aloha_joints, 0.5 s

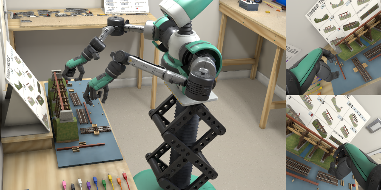R joints 94 38 -88 105 48 -76 75, 567 -76 153, 12 1 -99, 99 -4 12, 6, tips 18 31 107, 18 62 108, 6 43 74, -10 40 66, -22 40 59. L joints 110 68 -95 118 70 -71 54, 505 232 202, 0 -1 -100, -100 0 0, 38, tips 15 -20 124, 24 -73 125, 6 -73 125, -10 -40 66, -21 -39 59. Torso joints 272. Base. Camera 777 1657 981, -28 -84 -46, -96 29 6
[1.927, 1.187, -1.664, 2.065, 1.221, -1.247, 0.945, 0.40, 0.015, -0.020, 0.124, 0.024, -0.073, 0.125, 0.006, -0.073, 0.125, -0.010, -0.040, 0.066, -0.021, -0.039, 0.059, 1.646, 0.667, -1.541, 1.837, 0.837, -1.331, 1.303, 0.07, 0.018, 0.031, 0.107, 0.018, 0.062, 0.108, 0.006, 0.043, 0.074, -0.010, 0.040, 0.066, -0.022, 0.040, 0.059, 0.272, 0.000, 0.000, 0.000]

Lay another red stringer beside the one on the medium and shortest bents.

[1.930, 1.188, -1.663, 2.067, 1.222, -1.250, 0.945, 0.40, 0.015, -0.021, 0.124, 0.024, -0.074, 0.125, 0.006, -0.073, 0.125, -0.010, -0.040, 0.066, -0.021, -0.039, 0.060, 1.489, 0.652, -1.673, 1.977, 0.594, -1.355, 1.550, 0.07, 0.018, 0.031, 0.107, 0.018, 0.062, 0.108, 0.006, 0.044, 0.074, -0.010, 0.040, 0.066, -0.021, 0.039, 0.060, 0.272, 0.000, 0.000, 0.000]
